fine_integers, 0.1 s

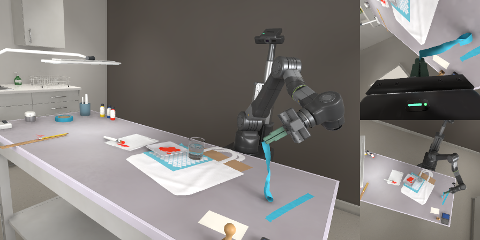R 637 275 214, 47 -66 -59, -6 64 -76, 2. Camera 1458 490 450, -79 -57 -23, -59 80 7
63689,27536,21373,-3560,24604,-11242,157

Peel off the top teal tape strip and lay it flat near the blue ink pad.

65792,25797,22360,-3537,24522,-11320,0
